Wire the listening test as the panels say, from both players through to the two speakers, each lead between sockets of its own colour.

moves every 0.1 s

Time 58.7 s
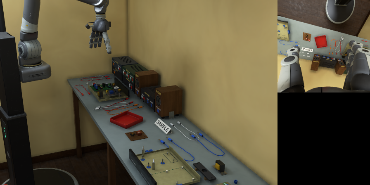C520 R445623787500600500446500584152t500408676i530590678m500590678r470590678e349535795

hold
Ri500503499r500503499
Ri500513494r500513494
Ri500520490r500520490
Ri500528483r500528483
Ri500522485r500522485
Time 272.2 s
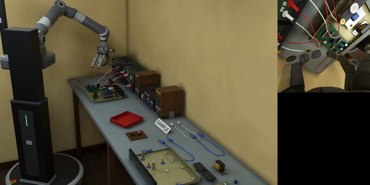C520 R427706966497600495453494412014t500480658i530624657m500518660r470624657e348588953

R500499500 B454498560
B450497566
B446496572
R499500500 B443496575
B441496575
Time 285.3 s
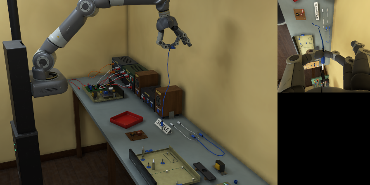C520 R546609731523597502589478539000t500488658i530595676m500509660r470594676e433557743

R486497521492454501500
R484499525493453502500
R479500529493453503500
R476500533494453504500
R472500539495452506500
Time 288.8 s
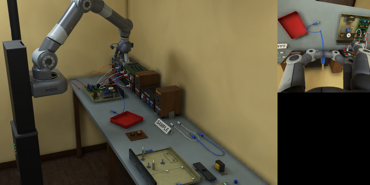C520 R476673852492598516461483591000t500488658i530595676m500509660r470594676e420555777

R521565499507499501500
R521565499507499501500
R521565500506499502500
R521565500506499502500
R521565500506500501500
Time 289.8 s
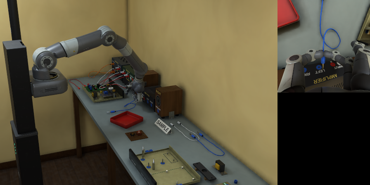C520 R496739853487595528461469587000t500488658i530594676m500509660r470594676e453605783

R508527501
R506516501
R503509501
hold
R500501500
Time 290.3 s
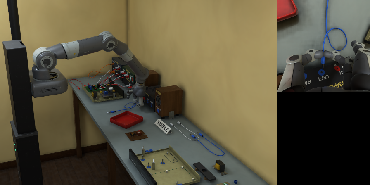C520 R499746854488595529461469587000t500488658i530594676m500509660r470594676e454613784

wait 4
R501500499
hold
hold
hold
R501500500t500506497m500491495
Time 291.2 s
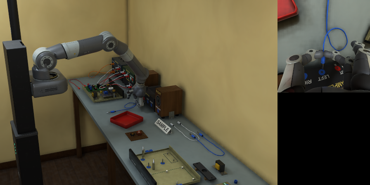C520 R499746853488595529461469587000t500488658i530594676m500509660r470594676e454613784

R503500501t500505498m500492496
R504501502t500504498m500493496
R505501502499500501500m500494497
R505500502r500501500
R505500502t500503498i500502499r500502499
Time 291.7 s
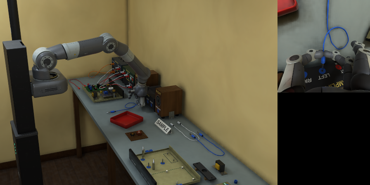C520 R501746854487595528461469587000t500488658i530595676m500509660r470595676e454616785

R505501501i500503498m500495497r500503498
R505501502i500505498r500504498
R504501503i500505498r500505498
R504502502i500505498r500505498
R504500501500501499500i500503498
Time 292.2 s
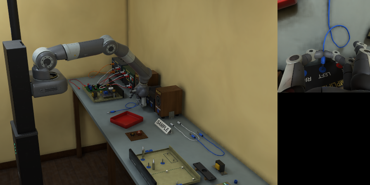C520 R504747855487595528461469587000t500488658i530601673m500509660r470601673e454619786

R502498500i500503498r500502498
R501495500501500498500r500502498
R500495500501500497500i500502499r500502499
R501495500501500498500
R501494500501500498500
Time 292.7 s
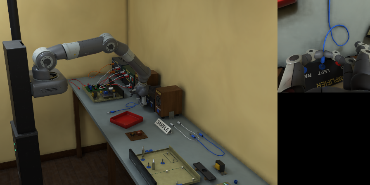C520 R504745856491595529461469587000t500488658i530604672m500509660r470604672e454616785

R502495500501500497500t500503498i500501500m500496498r500501500
R503497501502501497500
R504499502502501497500
R506500502502500496500
R507499502502500496500
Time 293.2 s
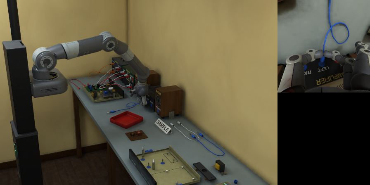C520 R506744856496595532460469586000t500487659i530605672m500509660r470605672e454613784

R507499502501500496500
R507499502501500497500
R506499502501500498500
R506499502501500498500
R508499503501500497500
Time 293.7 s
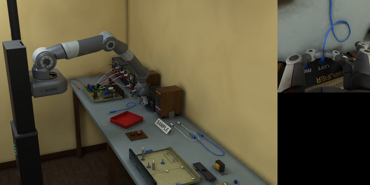C520 R508744857500594534459469586000t500487659i530605672m500509660r470605672e454613783

R509498503
R511497503501500498500
R513498504
R512498504
R511497504
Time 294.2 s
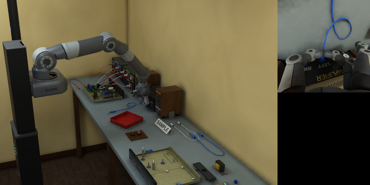C520 R510744858501594535458469586000t500487659i530605672m500509660r470605672e454614783

R511497504
R513496504
R515496505
R517496506
R519495506
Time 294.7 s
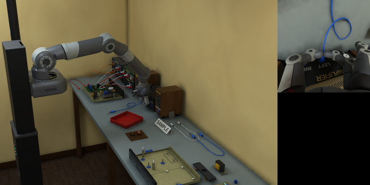C520 R510744858500594534459469586000t500486658i530605672m500509660r470605672e454616784

R502502501500500500500
hold
hold
hold
hold
hold
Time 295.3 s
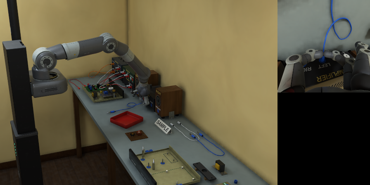C520 R510745858500594534460469586000t500487658i530605672m500509660r470605672e455616784

Ri500500499r500501499
R500501500t500502498i500503498m500497498r500503498
R498501499t500499499i500511493m500502499r500511493
Rt500495500i500516489m500507500r500516489
R497500499t500494500i500515488m500508500r500514490
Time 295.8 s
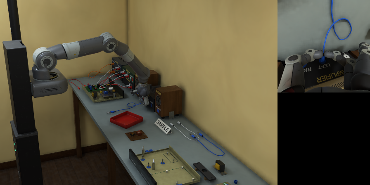C520 R510745858500594534459469586005t500485658i530617664m500513660r470618663e455615784

R497496498i500511491m500507501
R495492497500502500500i500506495r500505495
R490484494499511501500m500501500
R483477490498523502500t500499500r500505496
R477475489498532503500r500503497
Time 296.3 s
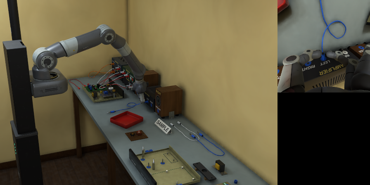C520 R504737855507594532482469593013t500481658i530625657m500518660r470622659e451603784

R474479489498538503500r500504496
R474484490498540503500
R475488491499541504500
R475492491500541504500
R475495492500541504500
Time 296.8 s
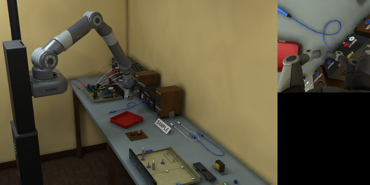C520 R490730848521596521555471579014t500481658i530625657m500518660r470625657e432584799

R476498493500541503500
R476500494500541503500e447502543
R476502495501542503500
R477503495502542503500
R477506494502541502500
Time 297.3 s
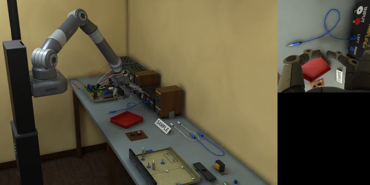C520 R478730844525597505596475513014t500481658i530625657m500518660r470625657e406584819

R477507495502541501500
R476508496503541501500
R476509495503541500500
R478511494503541500500
R478512495503541499500
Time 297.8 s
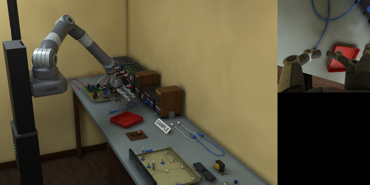C520 R465735841523597492576477439014t500481658i530625657m500518660r470625657e383596831

R478514496502540498500
R479515496502539498500e468536512
R483516496502536498500
R487516496502531498500
R493512498501521499500
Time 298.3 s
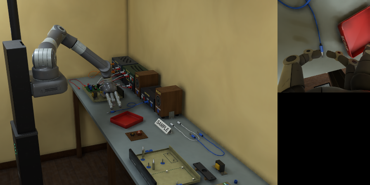C520 R456743838518597482521479405014t500481658i530625657m500518660r470625657e367614837

R497507499501512499500
R499504499
R500501499500501500500
hold
R500500500
hold
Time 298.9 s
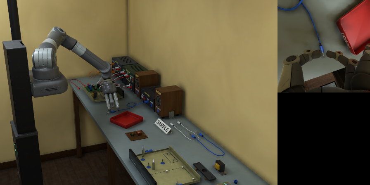C520 R455744838517597481514479403014t500481658i530625657m500518660r470625657e367617837

hold
hold
R499500500
hold
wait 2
R503501500
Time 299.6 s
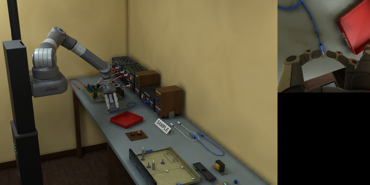C520 R455745838517597482514479403014t500481658i530625657m500518660r470625657e367617837

R506504501
R508509503500499500500
R509514504
R508518502500499500500
R505518501t500504500m500496500
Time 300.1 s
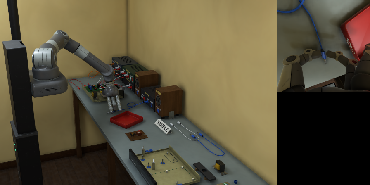C520 R459752840517597481516479404014t500481658i530625657m500517660r470625657e371622838

R503514501t500505500m500495500
R501508500
R500504500t500504500m500495500
Rt500503500m500500501
Rt500499500m500499500
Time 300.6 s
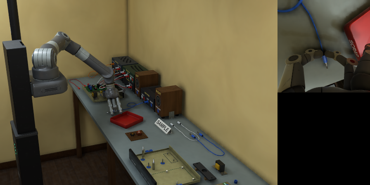C520 R460754840517597482516479403004t500486658i530625657m500513661r470625657e373625838

Rt500502498i500498502m500495497r500498502
R500500499i500495504m500494497r500495505
R500498500t500502499i500494505r500493506
R500494500i500495504r500493506
R500489500t500502500i500492506m500497499r500494505
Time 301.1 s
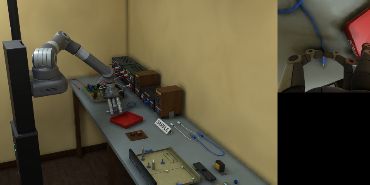C520 R460753840517597482516479403000t500487657i530619662m500509659r470618663e373624838

R500485500t500503499i500492506m500496498r500492506
R500483500i500492506m500495498r500492506
R500486499t500503499i500492505e495491499
R500491499i500492505m500494497r500494504e498497500
R500495500t500504499i500492505e499498500
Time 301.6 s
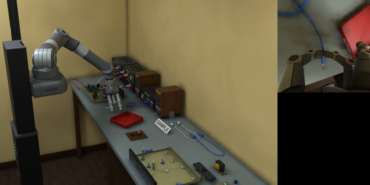C520 R460746840517597482515479403000t500487657i530606671m500509659r470608670e371619838

Rt500504498i500492505m500493496
Ri500493504r500497502
Rt500504498i500496502
R500499500m500492496
R500494499500498500500t500505498i500498501
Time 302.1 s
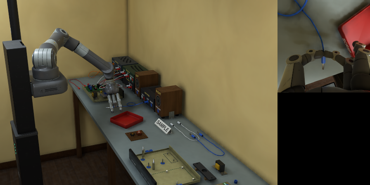C520 R460746840517597482516479404000t500487657i530599675m500509660r470605672e371619838

R500487498500496500500
R499473496500493500500i500498501m500491495r500501499
R499458495500488500500
R499446494499482501500t500506497r500500499
R500440494499478501500m500489494r500497501e490445483
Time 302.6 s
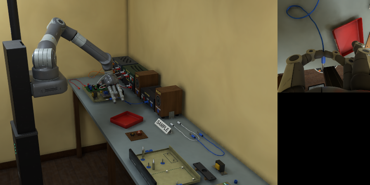C520 R459724838521597486538479410000t500488658i530597676m500509660r470604672e368601834

R501438496499474500500t500507496i500499500r500495502
R501439499498470500500r500494503
R501443503498467500500i500499500m500488493r500494503
R503448507498465499500i500499500r500494503
R505457513498463499500
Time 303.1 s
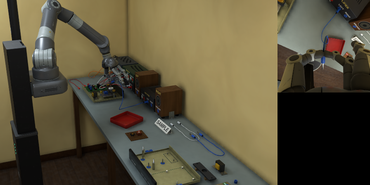C520 R460693840527596499583476450000t500488658i530595676m500509660r470596676e366570818

R507467520497461499500
R509482527497460498500
R509495532498460497500
R509508533499461497500
R510517533500461497500e539502495
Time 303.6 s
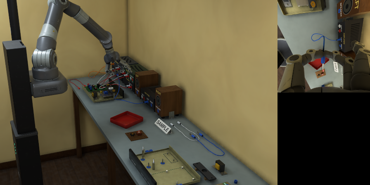C520 R465689856526595515593471522000t500488658i530595676m500509660r470595676e380559807

R510524534500461496500e544508497
R509529533501462495500e550511495
R509531531503464495500
R509532529503466495500
R510535528504467495500
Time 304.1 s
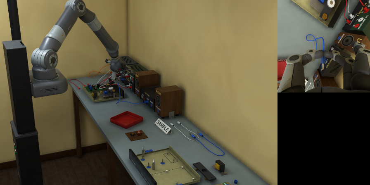C520 R470705874518593532554463576000t500488658i530595676m500509660r470595676e405567806

R509537529505468496500
R510539529506468496500
R511542530507468496500
R512544530509469497500
R512545529509471497500e547568487
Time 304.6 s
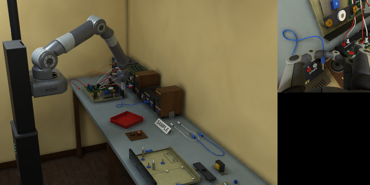C520 R476727891500588548498452588000t500488658i530595676m500509660r470595676e436591799

R512543527509475498500e532570495
R510540525508479499500e521569498
R509536521507483500500e512566500
R508529516506488501500e504557503
R505521510504492501500
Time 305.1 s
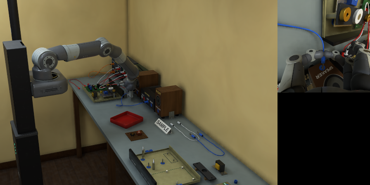C520 R481744903484582555469443576000t500488658i530595676m500509660r470595676e445626800

R502513506503496500500
R500507503502498500500
R500504501
hold
hold
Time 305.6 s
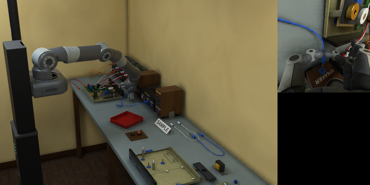C520 R481747904482581556467441574000t500488658i530595676m500509660r470595676e445634801

hold
Rt500506497m500490495
R503500501500501500500t500505497m500492495
R504501502500502500500t500504498m500493496
R504502502m500494497
R504501502r500501499
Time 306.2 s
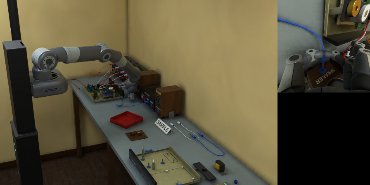C520 R483747905483581557468441574000t500488658i530595676m500509660r470595676e444636801

R505501503t500503498i500502499m500495497r500502499
R505500502i500503498r500504498
R502499500i500505498r500504498
R501496499500500499500i500505498r500505498
R501495498i500504498r500504498
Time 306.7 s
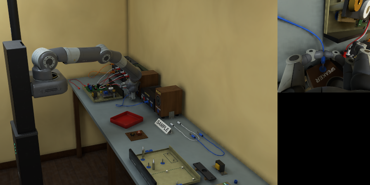C520 R484747905484581557468441574000t500488658i530600674m500509660r470599674e444637802

R501495498501500499500i500503498r500504498
R502495498m500496498
R502495498500500499500i500503499r500502499
R501495498500500499500i500502499r500502499
R501496499
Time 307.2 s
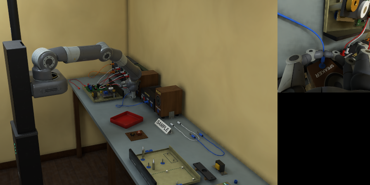C520 R485745904485581557467441574000t500487658i530604672m500509660r470603672e445633800

R503497500501501498500
R505499501
R505499502501500498500
R506500502501500498500
R506499502501500498500
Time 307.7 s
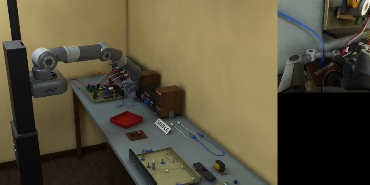C520 R487744905487580558466441573000t500487659i530604671m500509660r470604672e445633800

R506499501
R506499501501501498500
R507499502
R507499502
R508499502
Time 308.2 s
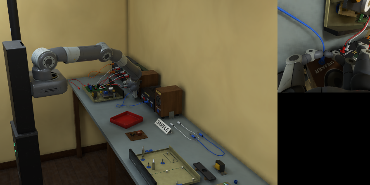C520 R489744906489580559465441573000t500487659i530604671m500509660r470604672e445634800

R508499502500500499500
R509498502
R509498503
R510498503
R510497503
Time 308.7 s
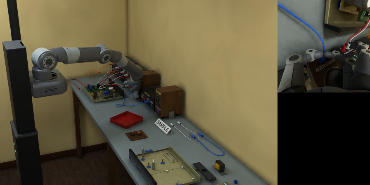C520 R491744906489580559465441573000t500487658i530604671m500509660r470604672e444638801

R512497503
R514497504
R516496505
R518496505
R502502501500500500500
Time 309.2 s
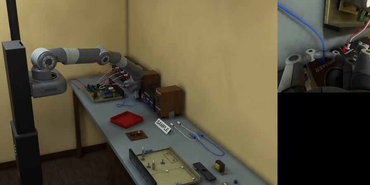C520 R491744907488580559466441573000t500486658i530604671m500509660r470604672e443641802

hold
hold
hold
R503501502
hold
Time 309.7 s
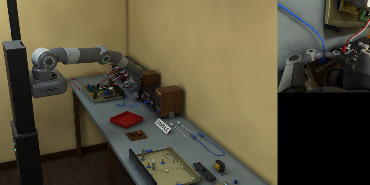C520 R491745907488580559466441573000t500487658i530604671m500510660r470605672e444639802

Rt500503499i500501500r500501499
R501501501t500502499i500504498m500496498r500503498
R499501500t500498499i500511493m500501499r500509494
R497501500t500494500i500516489m500507500r500516489
Rt500493500i500515488m500508500r500515489
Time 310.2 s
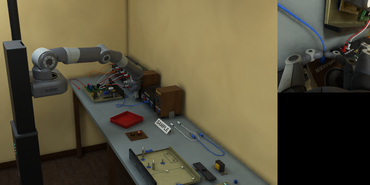C520 R490745907489580559466441573002t500485657i530614665m500511659r470613666e444638801

R497500497i500510491m500507501r500512491
R496498492499499500500i500505495
R492495482498497500500t500499500
R485490469498495500500
R480485457496492499500
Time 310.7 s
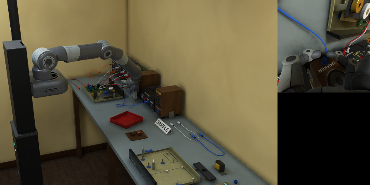C520 R486743899486581556462443573014t500480658i530624657m500518660r470625657e448627796

R476481449494489498500
R473479444493487498500
R472478442492485498500
R473476441491483497500
R474475442490482497500
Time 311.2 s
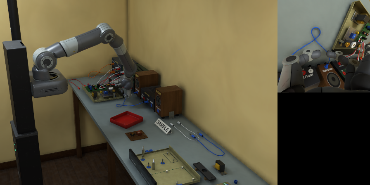C520 R472731868480588542441455567014t500480658i530624657m500518660r470625657e451598782

R474474442489481496500e481451491
R474474443490480495500e477452493
R474473444490480494500e474453491
R475472443490480493500e471454490
R475473442491480493500e468455489
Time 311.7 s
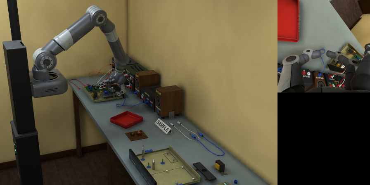C520 R458717837480596519416473547014t500480658i530624657m500518660r470625657e438571775

R474474443491481492500e465457488
R475476445492482492500e463461487
R477480448493483492500
R480486456495486494500
R485494466496489496500
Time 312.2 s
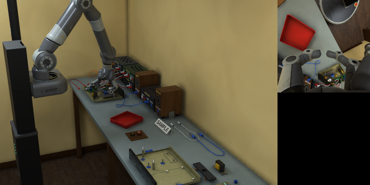C520 R445706808492600504402491520014t500480658i530624657m500518660r470625657e420551766

R490500476497493497500
R495502487498496498500
R498502495
hold
hold
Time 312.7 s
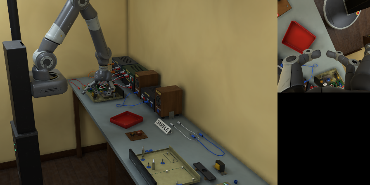C520 R443706801495600501401495513014t500480658i530624657m500518660r470625657e417549766

hold
hold
R500500499 B499500499
B499500493
B498500483
B496500473
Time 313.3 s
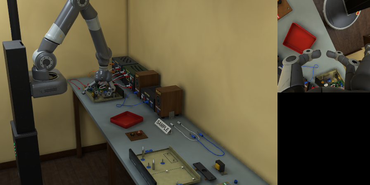C520 R444706798495600501401495515014t500480658i530624657m500518660r470625657e417549764

B495500465
R500499499 B495500458
B494500450
B492500443
B491500437
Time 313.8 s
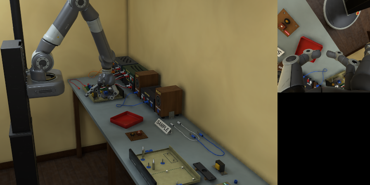C520 R450706781495600502405495532014t500480658i530624657m500518660r470625657e418549752

R500500499500501500500 B491501431
B491501427
B490501425
B489501422
B489501420
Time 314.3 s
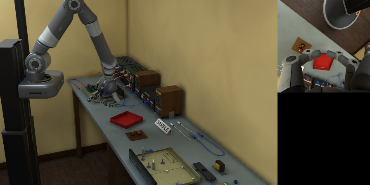C520 R454706750496600503419495558014t500480658i530624657m500518660r470625657e415549732

B490501419
R500500500 B490501420
B489501421
B489501424
B490501427
